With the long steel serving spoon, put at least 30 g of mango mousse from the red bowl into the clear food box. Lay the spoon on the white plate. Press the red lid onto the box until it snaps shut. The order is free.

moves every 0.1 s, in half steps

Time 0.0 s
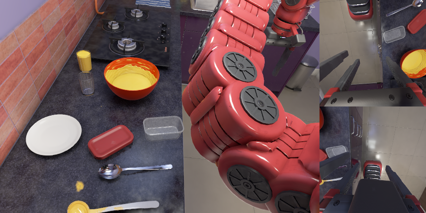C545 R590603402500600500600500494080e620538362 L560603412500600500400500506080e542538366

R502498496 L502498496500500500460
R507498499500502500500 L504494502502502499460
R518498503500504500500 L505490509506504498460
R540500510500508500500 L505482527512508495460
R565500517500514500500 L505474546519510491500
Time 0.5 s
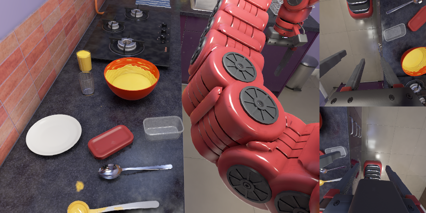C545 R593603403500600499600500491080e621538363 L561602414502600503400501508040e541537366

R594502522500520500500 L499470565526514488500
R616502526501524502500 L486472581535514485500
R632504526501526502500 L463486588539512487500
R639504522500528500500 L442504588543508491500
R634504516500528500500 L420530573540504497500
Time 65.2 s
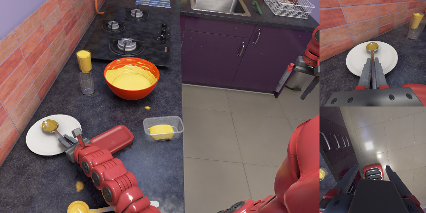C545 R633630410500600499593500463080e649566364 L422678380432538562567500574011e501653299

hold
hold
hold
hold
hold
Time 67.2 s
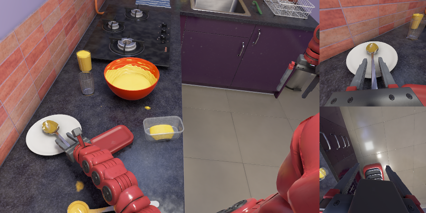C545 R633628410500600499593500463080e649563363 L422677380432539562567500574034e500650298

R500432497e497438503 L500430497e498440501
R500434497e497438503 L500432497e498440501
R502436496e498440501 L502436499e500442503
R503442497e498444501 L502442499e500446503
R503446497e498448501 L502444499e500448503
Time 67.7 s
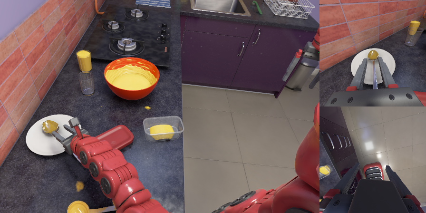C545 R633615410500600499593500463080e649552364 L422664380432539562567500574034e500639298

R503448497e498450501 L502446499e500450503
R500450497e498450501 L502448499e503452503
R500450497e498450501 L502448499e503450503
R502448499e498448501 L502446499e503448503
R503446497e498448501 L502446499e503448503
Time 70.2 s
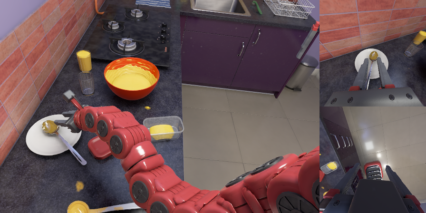C545 R633592410500600499593500463080e649528363 L427647378431556545545486588026e504614307

L541522486498464464500
L542522487498464464500
L546522489497462463500
L550524488498462462500
L553524488498464462500
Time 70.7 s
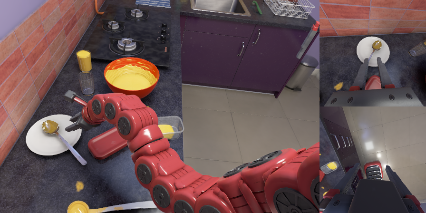C545 R633592410500600499593500463080e649528363 L436653375438574527516478596026e506611317

L556524488498464462500
L557522490498464462500
L559522491498464462500
L564522494500464463500
L564522494498464464500e508480552
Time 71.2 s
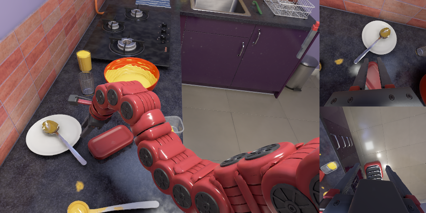C545 R633592410500600499593500463080e649528363 L445657374452587515490478597026e507608325

L568522496497464463500e508480552
L568520499498464462500e504478550
L571518499498464462500
L572520500498464462500
L575520501498464462500
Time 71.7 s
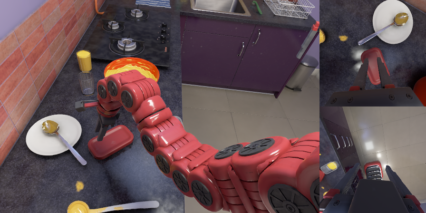C545 R633592410500600499593500463080e649528363 L459662373475597504460486590026e508604333

L574520502498464464500
L569514506499468466500
L563512506499470469500
L551510503499478474500
L537508500498484483500
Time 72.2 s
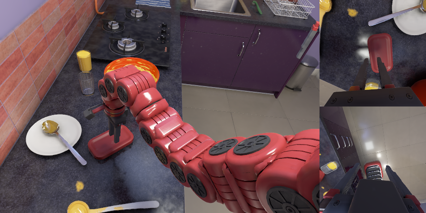C545 R633592410500600499593500463080e649528363 L472666374496600500440497580026e507602337

L521504500499490490500
hold
hold
hold
hold
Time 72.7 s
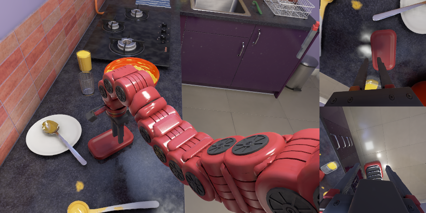C545 R633592410500600499593500463080e649528363 L475667375500600500436501577026e506601337

L502504499
L499512498
L499524498
L497536500
L499544498
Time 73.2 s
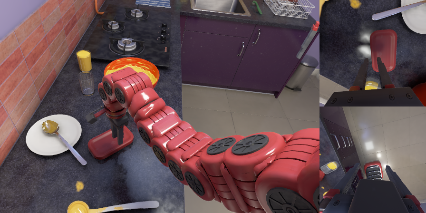C545 R633592410500600499593500463080e649528363 L474670375500600500436500577026e506602337

L499550498
L497544500
L499536498
L500528497
L502520499
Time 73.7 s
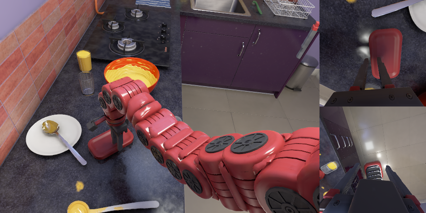C545 R633592410500600499593500463080e649528363 L474679375501600499436501577026e505604337

L502514499
L502508499
hold
hold
hold
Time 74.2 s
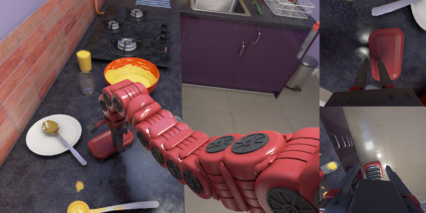C545 R633592410500600499593500463080e649528363 L474681375500600500436500577026e505605337

L502498499
L503496497
hold
hold
hold
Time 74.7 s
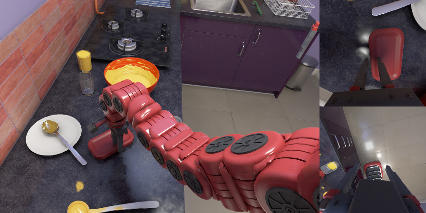C545 R633592410500600499593500463080e649528363 L474681375500600500436500577026e505605337

hold
hold
hold
L502494499
hold
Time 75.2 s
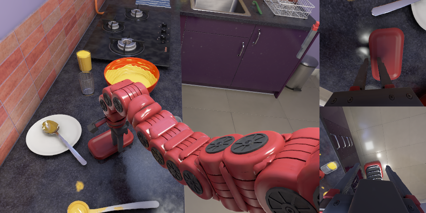C545 R633592410500600499593500463080e649528363 L474681375500600500436500577026e505605337

hold
hold
hold
L500498497
L500500497
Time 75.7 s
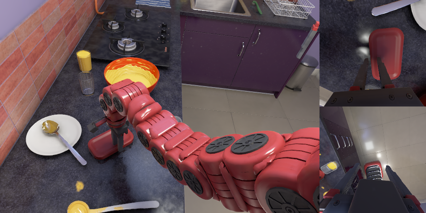C545 R633592410500600499593500463080e649528363 L474680375500600500436500577026e505605337

hold
hold
hold
L502498499500500500496
hold
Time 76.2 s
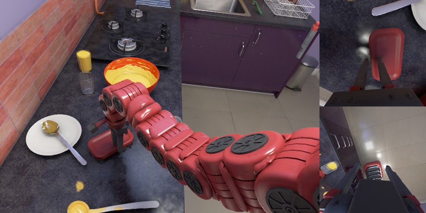C545 R633592410500600499593500463080e649528363 L474681375500600500436500577026e505605337

L502496499500500500496
L502496499500500500496
hold
L502498499500500500496
hold
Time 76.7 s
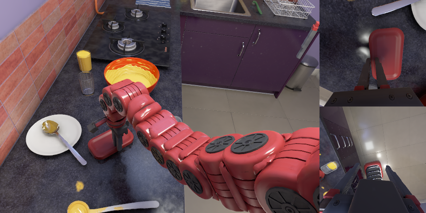C545 R633592410500600499593500463080e649528363 L474681375500600499436501577014e505605337

L502498499500500500496
hold
L500496497500500500497
hold
hold
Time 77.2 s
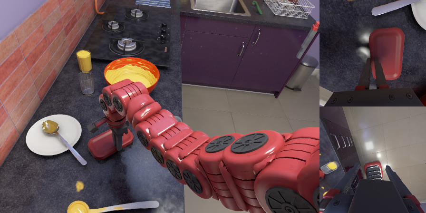C545 R633592410500600499593500463080e649528363 L474681375501600499436501577011e505605337

hold
L502494499
L502488499
L502474499
L502456499
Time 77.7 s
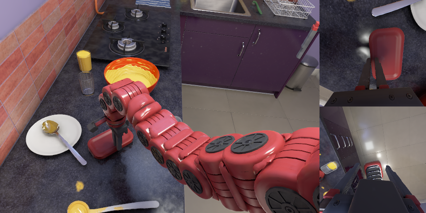C545 R633592410500600499593500463080e649528363 L474679375501600499436501577011e505605337

L506436500501502502500
L512422505501504502500
L530420511500508500500
L548424519499514498500
L571442526499522498500e556476539
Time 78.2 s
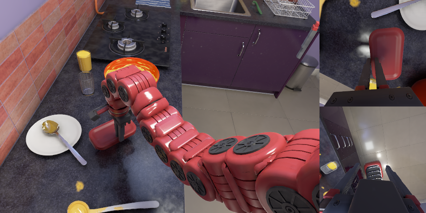C545 R633592410500600499593500463080e649528363 L477666376500600500439500579011e508601338

L587458533499526498500e578478543
L603474535499530498500e595478547
L611480536499532498500e602478541
L617486536500536500500e604476537
L620488531500536500500e606470527
